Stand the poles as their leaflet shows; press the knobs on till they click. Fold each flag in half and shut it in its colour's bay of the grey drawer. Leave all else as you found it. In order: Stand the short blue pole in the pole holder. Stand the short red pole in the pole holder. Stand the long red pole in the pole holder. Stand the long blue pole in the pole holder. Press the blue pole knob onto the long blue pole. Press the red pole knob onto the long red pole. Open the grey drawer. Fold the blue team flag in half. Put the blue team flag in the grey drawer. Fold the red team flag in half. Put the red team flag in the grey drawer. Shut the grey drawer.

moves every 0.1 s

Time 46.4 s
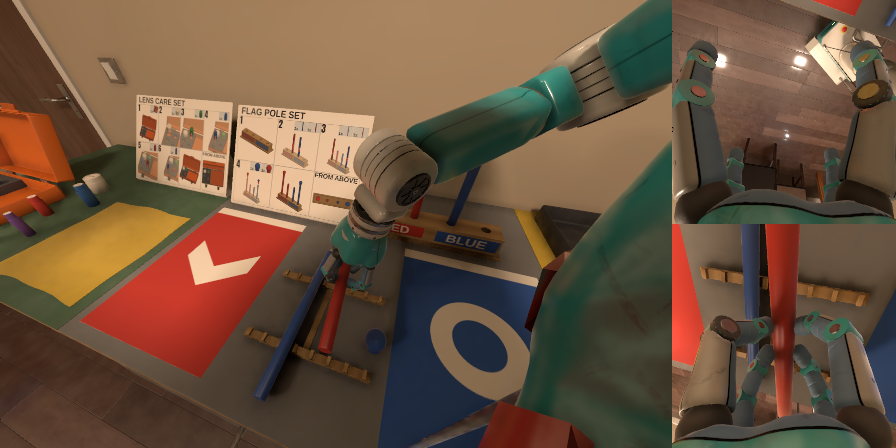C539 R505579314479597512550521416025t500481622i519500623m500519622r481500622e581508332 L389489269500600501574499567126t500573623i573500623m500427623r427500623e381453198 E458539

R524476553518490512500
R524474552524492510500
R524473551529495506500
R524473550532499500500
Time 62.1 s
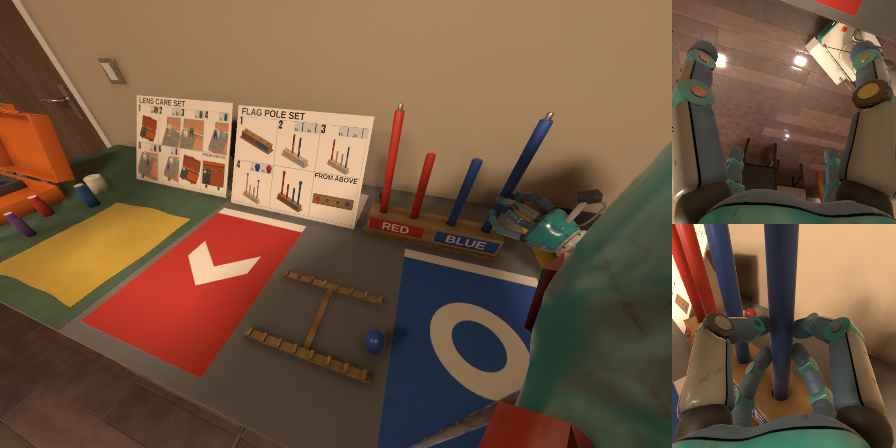C539 R594570353457497590564570533025t500478621i517500620m500516622r478500621e625499303 L389489269500600501574499567126t500573623i573500623m500427623r427500623e380453199 E458539

Rt499510496i487505493m495480489r522505488
Rt499510496i487505493m495480489r522505489
Ri487505493m495480489r522505488
Ri487505493m495480489r522505488
Rt500508496i490503495m498485492r517502492
Rt500503499i497501499m499495498r506502498
R502500497t500499500i501500500m500501500r499500500
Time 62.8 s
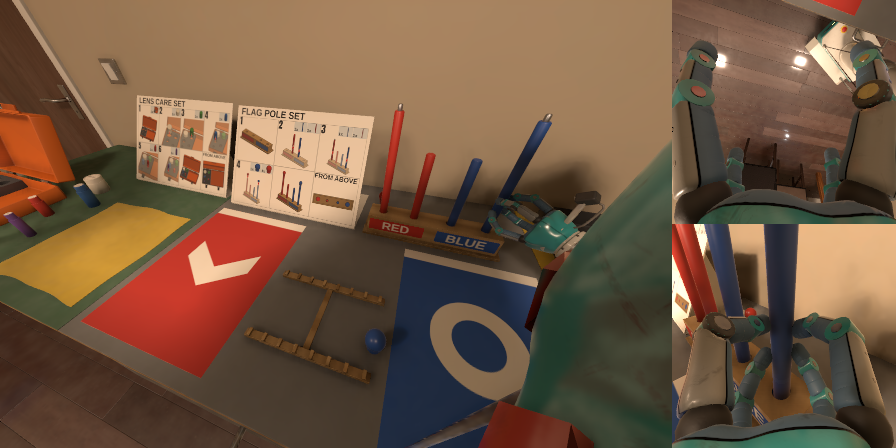C539 R594570353457497590564570533026t500477622i517500620m500516622r477500622e624500303 L389489269500600501574499567126t500573623i573500623m500427623r427500623e380453199 E458539

R509500483t500498500i502500500m500502500r498500500
R513500466499499500500t500497500i503500500m500503500r497500500
R497496458492496498500t500496500i504500500m500504500r497500500
R473492461485493496500t500491501i513500502m500515501r491500501
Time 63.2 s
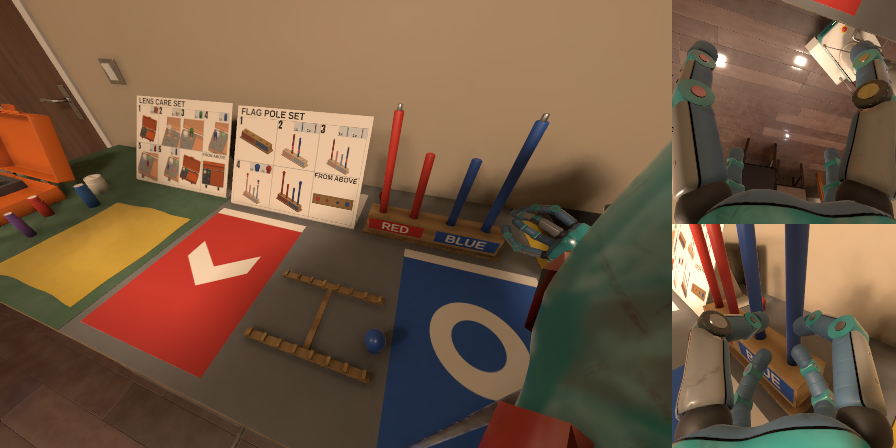C539 R593570339453506588564571529034t500473622i521500621m500520623r474500622e627497300 L389489269500600501574499567126t500573623i573500623m500427623r427500623e380453199 E458539

R455491468483492495500i513500502m500515501
R447493475482493495500t500494501i512500502r493500501
R446496488478494495500
R448500499475495494500e488478526
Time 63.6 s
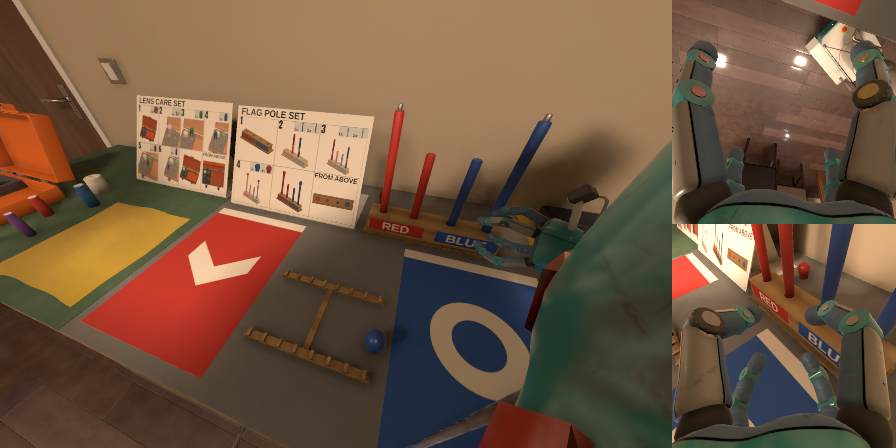C539 R574569331448531579567572516053t500466623i533500623m500533623r467500623e627487306 L389489269500600501574499567126t500573623i573500623m500427623r427500623e380453199 E458539

R447505510477497495500t500499500
R445509516481499496500i501500500r499500500
R443512509485500497500
R442513497486499497500i501500500
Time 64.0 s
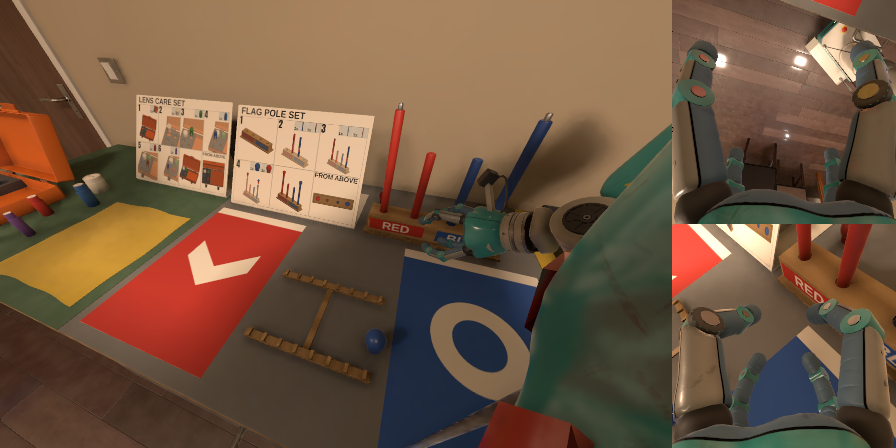C539 R547574335449557564572570495055t500465623i534500623m500534624r466500623e620487315 L389489269500600501574499567126t500573623i573500623m500427623r427500623e380453198 E458539

R443513486486496495500
R445511478486492492500
R448509471486486487500
R451506467486481484500
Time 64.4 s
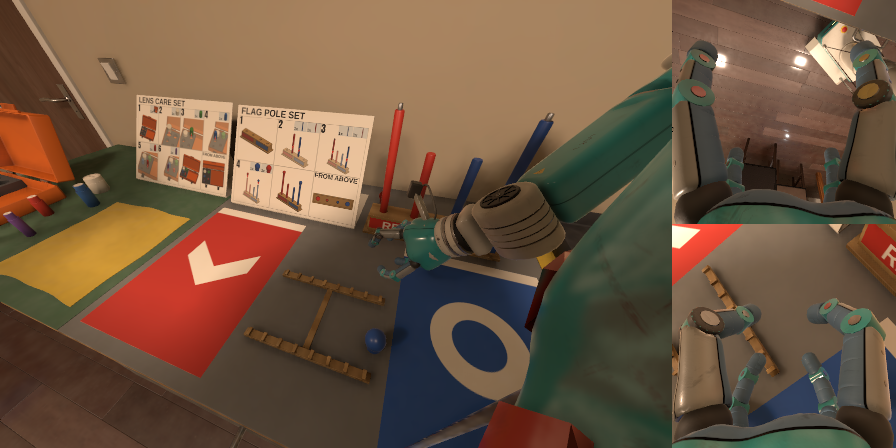C539 R526579326450573546580560492055t500465623i535500623m500534624r466500623e608499322 L389489269500600501574499567126t500573623i573500623m500427623r427500623e380453199 E458539

R458503465487478481500
R465500464488476478500
R475497463489475476500
R485496464491476476500
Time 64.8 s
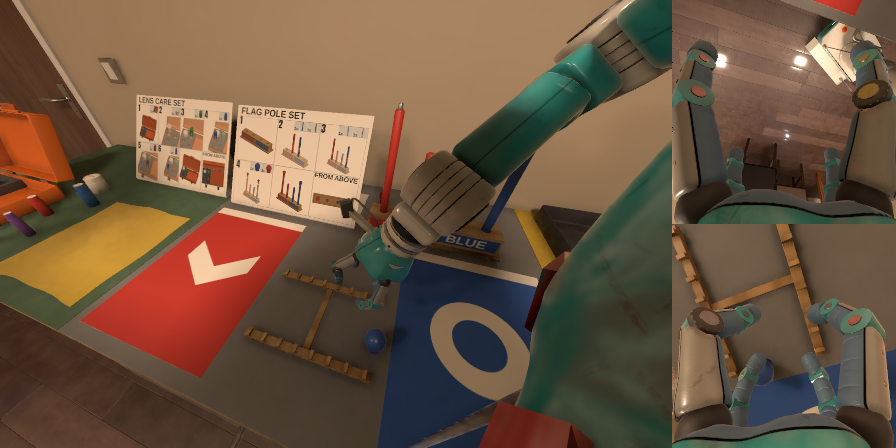C539 R510580308469594513594529517055t500465623i535500623m500534624r466500623e586500335 L389489269500600501574499567126t500573623i573500623m500427623r427500623e380453198 E458539

R499495465493478476500
R511496468494480477500
R519503472496484482500
R521509478499489487500
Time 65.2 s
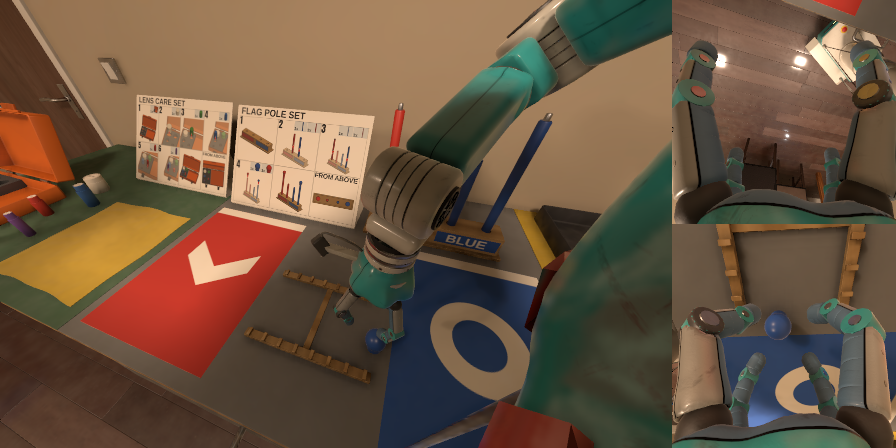C539 R515581295496600501591503542055t500465623i535500623m500534624r466500623e569500339 L389489269500600501574499567126t500573623i573500623m500427623r427500623e381453198 E458539

R514507487500495493500
hold
hold
hold
hold
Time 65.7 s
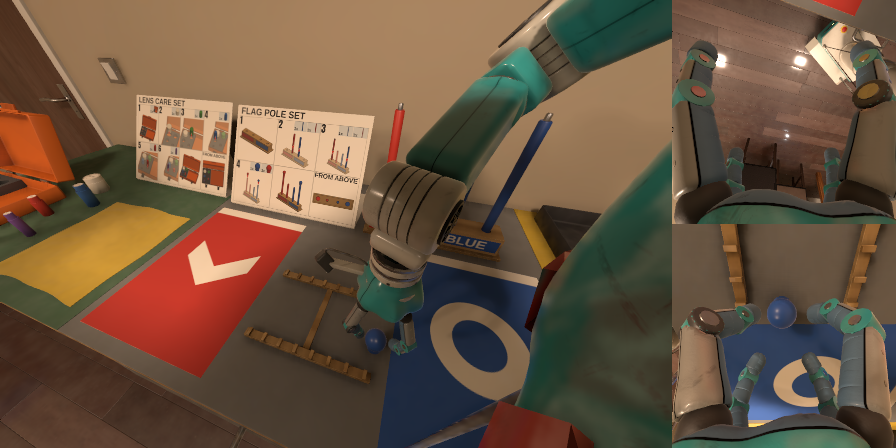C539 R518582293500600501590499544055t500465623i535500623m500534624r466500623e566502339 L389489269500600501574499567126t500573623i573500623m500427623r427500623e380453198 E458539

R501509499499500501500t500502500i497500500m500496499r503500500
R501519498498500501500t500508498i488500497m500487496r512500497
R500522498t500504500i495500500m500495500r505500500
R500520499t500504501i496500501m500497501r503500501
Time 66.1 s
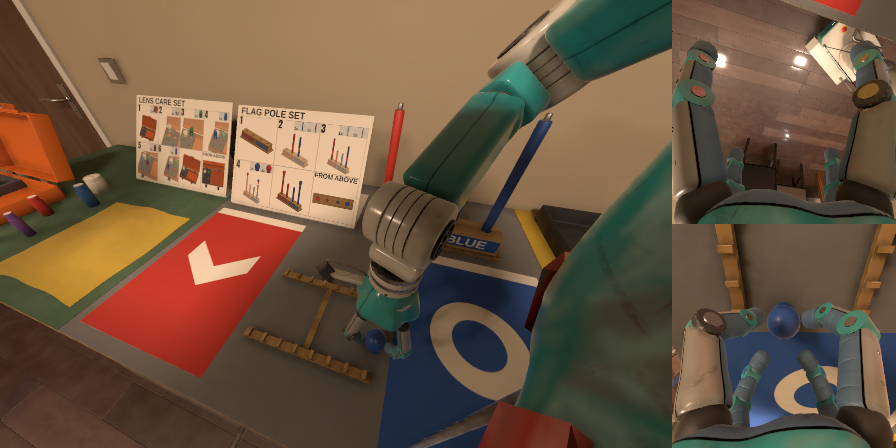C539 R518589293499600500590501544042t500471622i528500622m500527621r472500622e567505337 L389489269500600501574499567126t500573623i573500623m500427623r427500623e380453198 E458539

R500517499t500504499i495500499m500495499r505500499
R501513499t500513496i482500493m500482493r518500493
R501506499t500501500i501500500m500501500r500500501
Rt500497502i505500502r495500502
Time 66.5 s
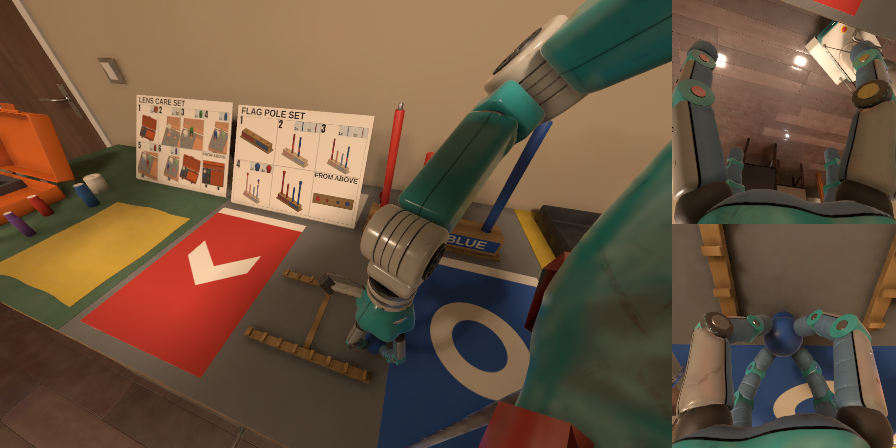C539 R518595293499600500590501544028t500478621i521500620m500520620r479500620e566508336 L389489269500600501574499567126t500573623i573500623m500427623r427500623e380453199 E458539

Rt500493503i509500504m500510504r491500504
Rt500502501i500500502m500500502r501500501
Rt500505500i496500500r504500500
R501499500t500506500i494500500m500494500r506500500
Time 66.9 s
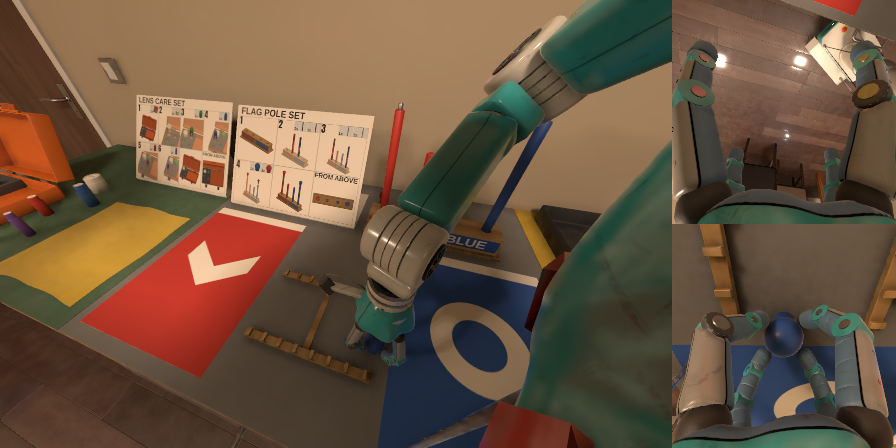C539 R518595293499600500590501544040t500474623i527500624m500527624r473500624e566508336 L389489269500600501574499567126t500573623i573500623m500427623r427500623e380453198 E458539

Rt500505500i494500500m500494500r506500500
Rt500505500i495500500m500494500r505500500
Rt500501499i498500499m500498499r502500499
Rt500509496i487500494m500486494r513500494
Rt500517491i475500486m500475486r525500486
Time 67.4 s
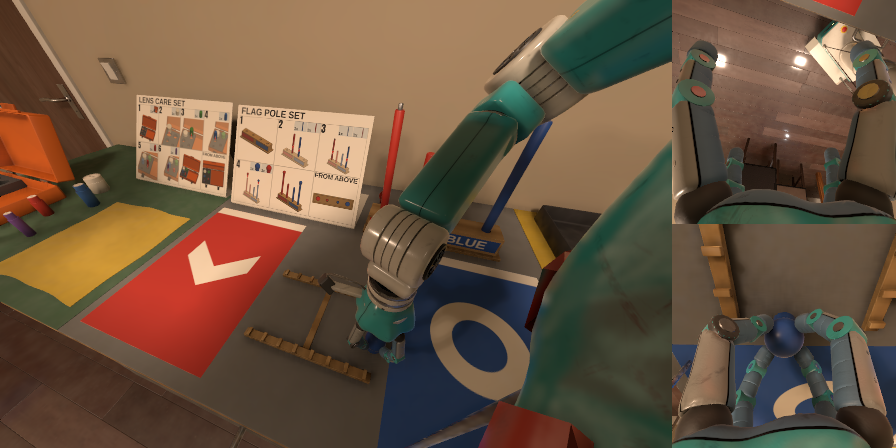C539 R518595293499600500590501544029t500479623i521500623m500521623r479500623e566508336 L389489269500600501574499567126t500573623i573500623m500427623r427500623e380453198 E458539

Rt500523487i468500480m500468479r532500480
Ri470500481m500469480r530500481
Rm500470481
Rt500521488
hold
R500497499
R500488499
R500477501
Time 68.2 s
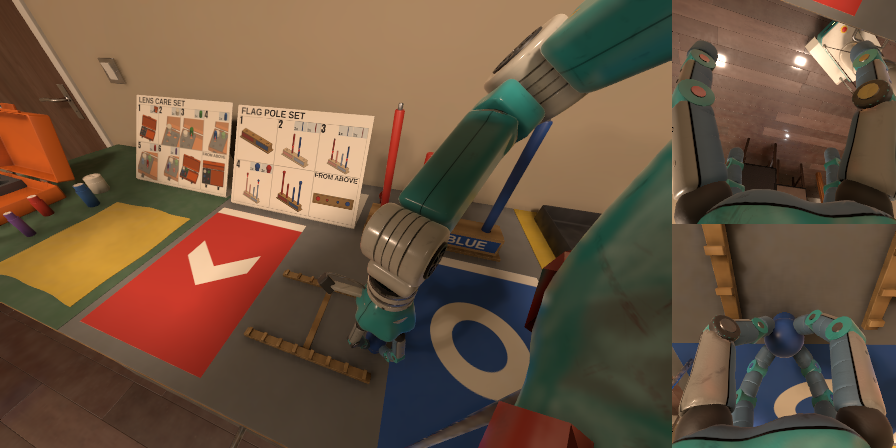C539 R518593293499600500590501544027t500480622i520500622m500520623r480500623e566507336 L389489269500600501574499567126t500573623i573500623m500427623r427500623e380453199 E458539

R501465506499503498500
R502457513498508496500
R502454525497515493500
R505455535496522490500
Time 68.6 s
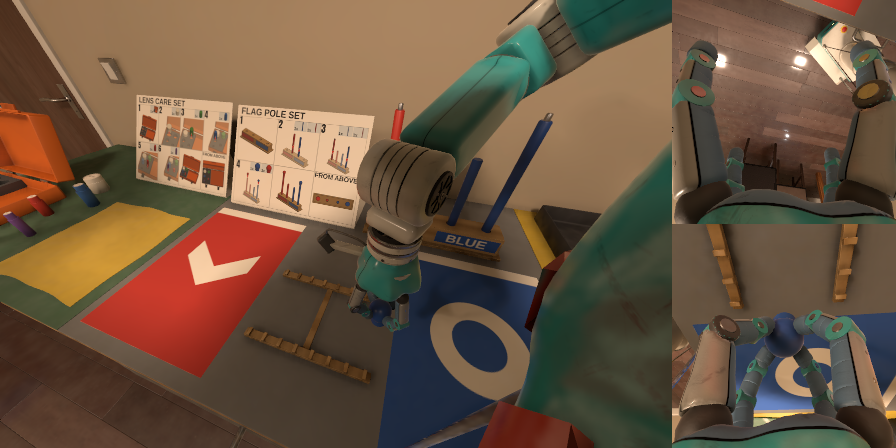C539 R518576299504600497594497533027t500480622i520500622m500520623r480500623e568495342 L389489269500600501574499567126t500573623i573500623m500427623r427500623e380453199 E458539

R512456539496526488500
R520457539497527488500
R528458537498527489500
R534460534499527490500
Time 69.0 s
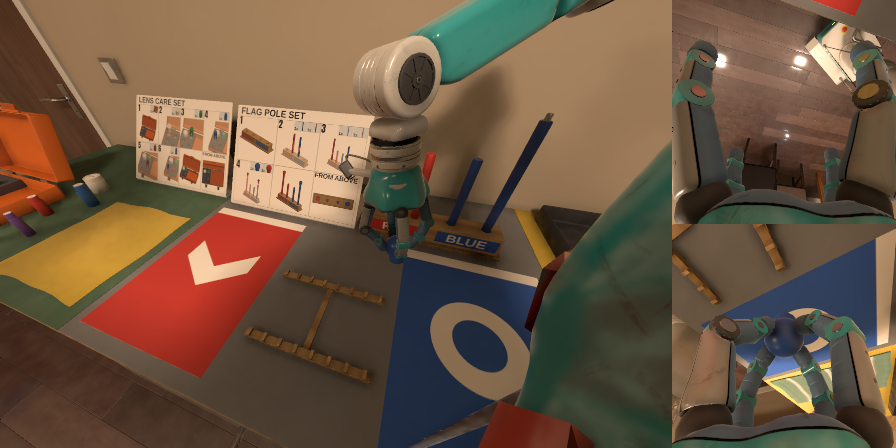C539 R526558315518598488598481495027t500480622i520500622m500520623r480500623e579476343 L389489269500600501574499567126t500573623i573500623m500427623r427500623e381453198 E458539

R537462533500527491500
R538463532501527492500
R539462531502526493500
R541462529503526495500
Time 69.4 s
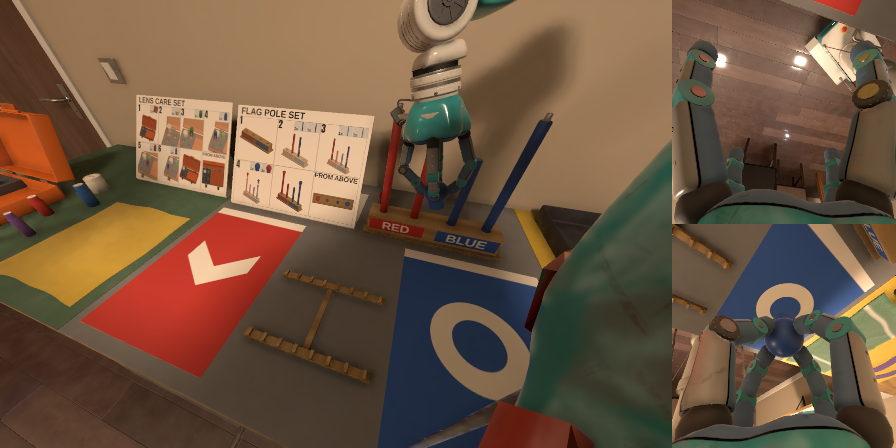C539 R540544327522596481588472461027t500480622i520500622m500520623r480500623e596460336 L389489269500600501574499567126t500573623i573500623m500427623r427500623e380453198 E458539

R543462527505527497500
R545462524507527498500
R546462518508527499500
R548462514509529501500
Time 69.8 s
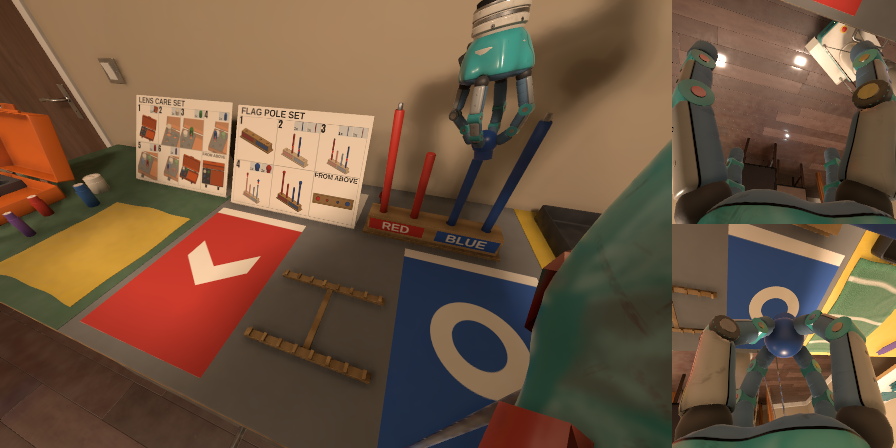C539 R561526339517597481560475424027t500480622i520500622m500520623r480500623e612445320 L389489269500600501574499567126t500573623i573500623m500427623r427500623e380453198 E458539

R548462510510530502500
R546463508511531503500
R543468512511530505500
R539475518510528506500e512490462
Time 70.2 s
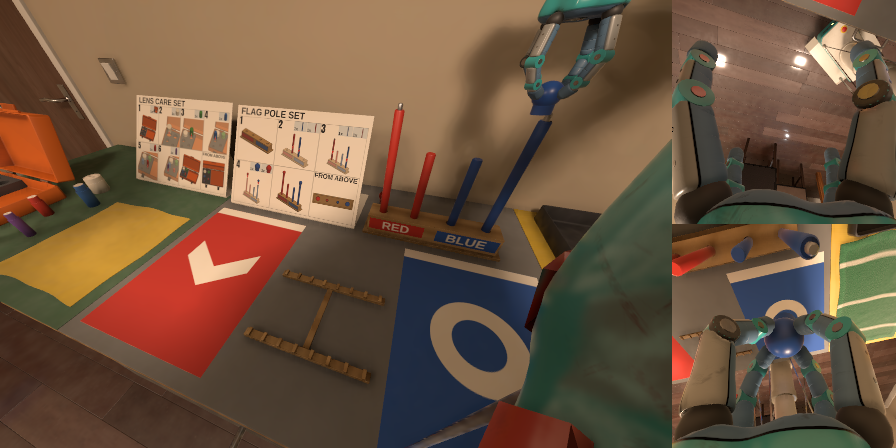C539 R580511344506599492521491403027t500480622i520500622m500520623r480500623e622434298 L389489269500600501574499567126t500573623i573500623m500427623r427500623e380453199 E458539

R533488521508524505500
R526498521505519504500
R515501513503510502500
hold
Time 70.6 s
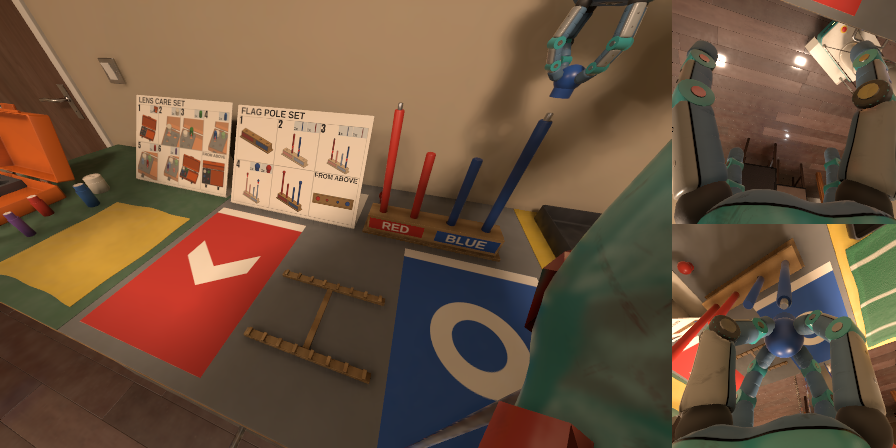C539 R591508352498600500493500400027t500480622i520500622m500520623r480500623e624433291 L389489269500600501574499567126t500573623i573500623m500427623r427500623e380453198 E458539

hold
R500499499
R501500500
R503505502499500500500
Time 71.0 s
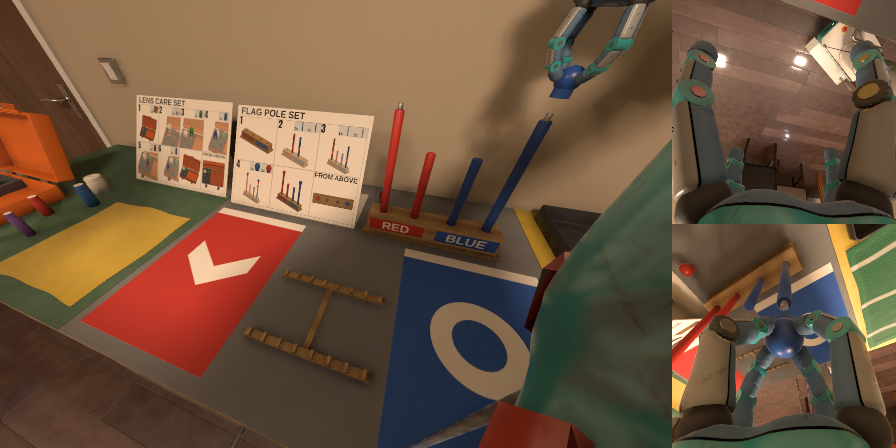C539 R591509352499600500493500400027t500480622i520500622m500520623r480500623e624433291 L389489269500600501574499567126t500573623i573500623m500427623r427500623e380453199 E458539

R504510503498500500500
R503511503
R501510501
R501509499
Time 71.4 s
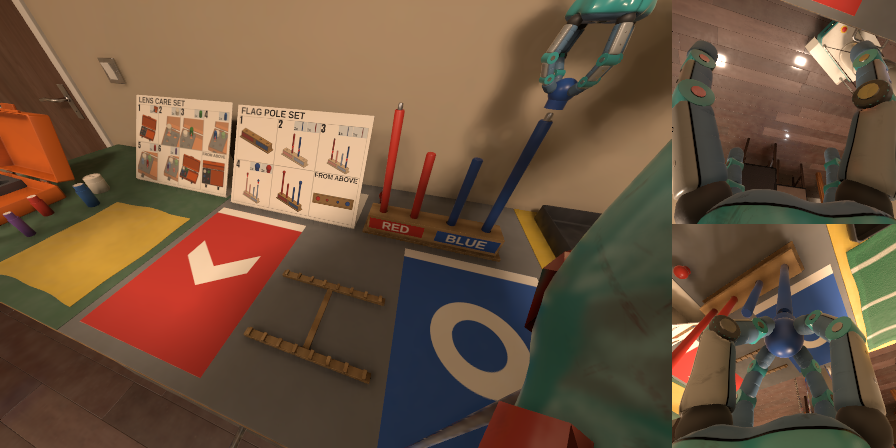C539 R592513354499600498493498400027t500480622i520500622m500520623r480500623e623433294 L389489269500600501574499567126t500573623i573500623m500427623r427500623e380453198 E458539

R501509499
R500508499
R500507500500500501500
hold
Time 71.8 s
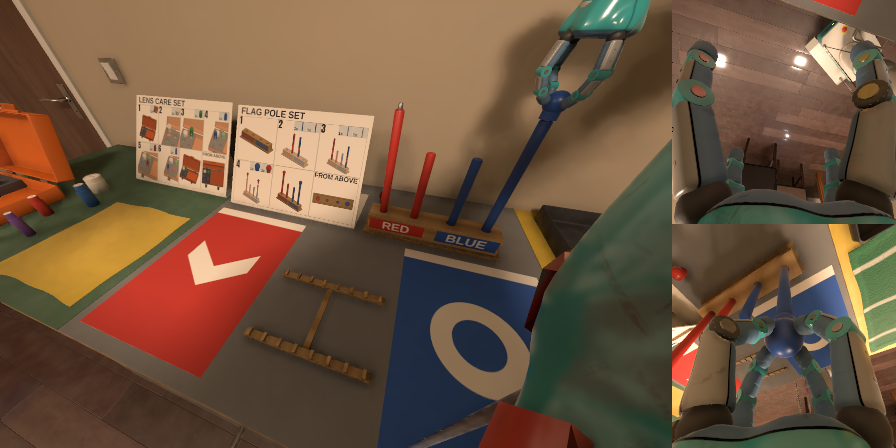C539 R592517354498600498493498400027t500480622i520500622m500520623r480500623e623434295 L389489269500600501574499567126t500573623i573500623m500427623r427500623e380453199 E458539

R501501499
R501501499
hold
Rt500524485i467500477m500466476r534500476
R500502499t500529480i461500469m500460468r540500468
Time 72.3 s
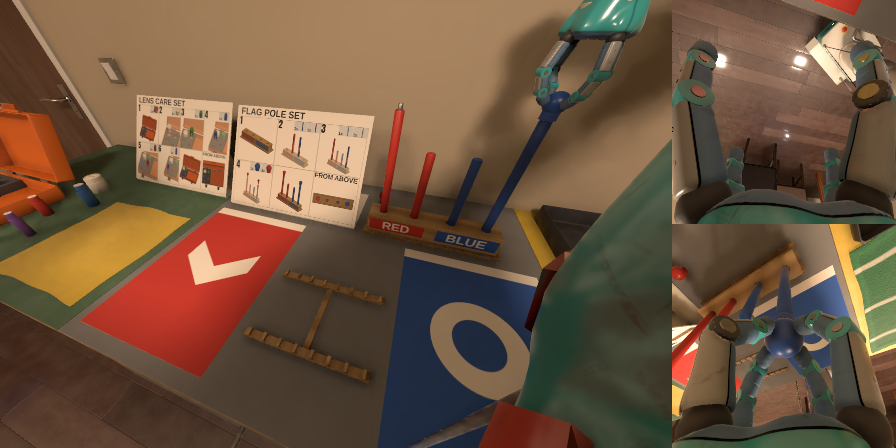C539 R593517354498600499493498400026t500480622i520500622m500520623r480500622e623434295 L389489269500600501574499567126t500573623i573500623m500427623r427500623e380453199 E458539

R500503499t500530479i460500467m500459466r540500466
R501507499
R501511500r540500466
R501514499
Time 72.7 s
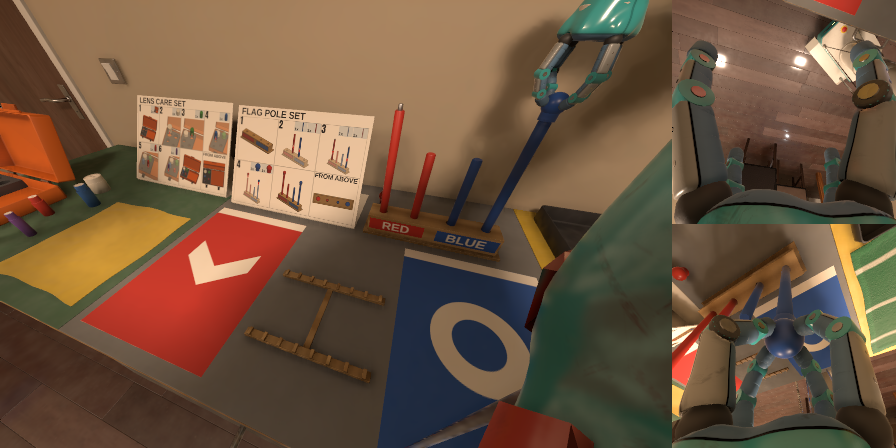C539 R593518354498600499493499400026t500481622i520500622m500520622r480500622e623434296 L389489269500600501574499567126t500573623i573500623m500427623r427500623e381453199 E458539

R501517499
R501517499
R502516499
R502509499
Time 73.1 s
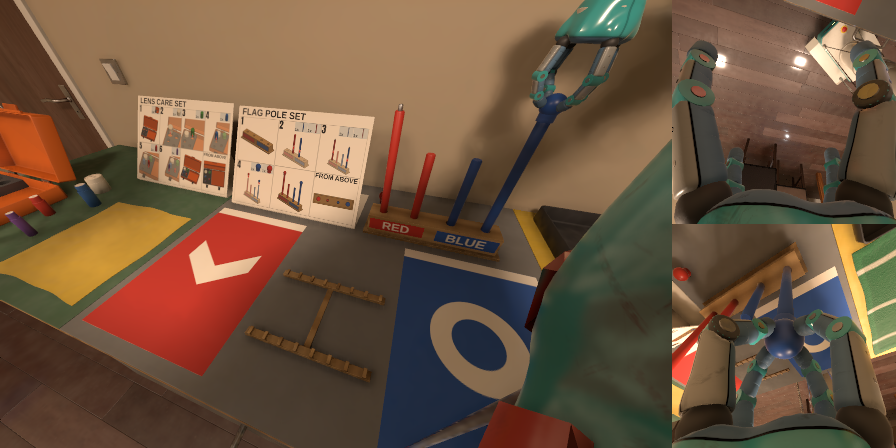C539 R592518355498600500493500400026t500481622i520500621m500520622r480500622e623434297 L389489269500600501574499567126t500573623i573500623m500427623r427500623e381453199 E458539

R502502499
R501496499
R501492499
R500491499
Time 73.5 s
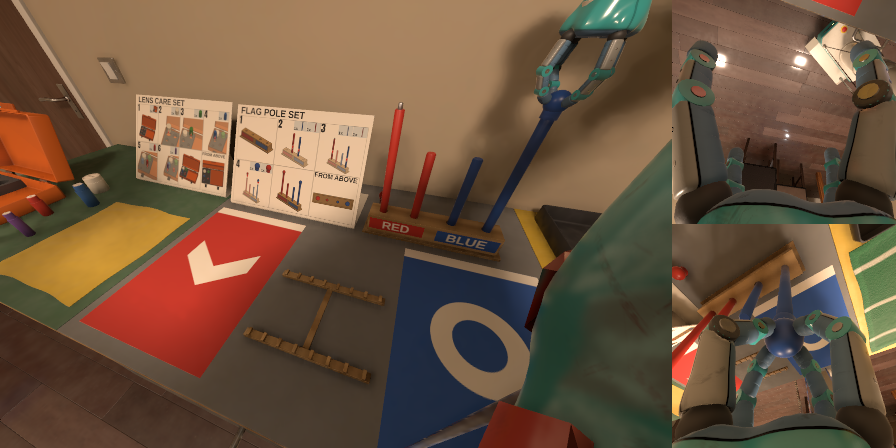C539 R592516353498600498493498400025t500481622i519500622m500520622r481500622e623434295 L389489269500600501574499567126t500573623i573500623m500427623r427500623e380453198 E458539

hold
hold
hold
hold
